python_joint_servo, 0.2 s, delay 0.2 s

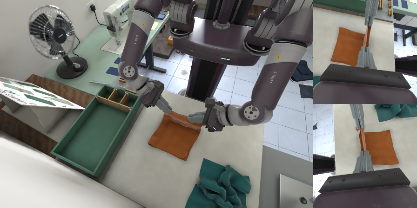R joints 7 23 51 59 -131 -63 -125, 508 -91 117, 1 67 -74, 100 -2 0, 2. L joints -2 31 37 69 -124 -59 -127, 510 15 116, -2 -71 -70, -100 3 0, 2. Torso joints 702. Base. Camera 814 15 657, -49 -25 -84, -39 92 -4
right.servo_j([0.117, 0.394, 0.898, 1.027, -2.288, -1.096, -2.184])
right.gripper.move(0.002)
left.servo_j([-0.034, 0.537, 0.650, 1.201, -2.162, -1.027, -2.221])
left.gripper.move(0.002)
torso.move(0.702)
base.move(0.000, 0.000, 0.000)

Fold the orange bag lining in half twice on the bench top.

right.servo_j([0.119, 0.402, 0.892, 1.019, -2.288, -1.097, -2.182])
left.servo_j([-0.032, 0.542, 0.645, 1.194, -2.163, -1.029, -2.218])
left.gripper.move(0.001)
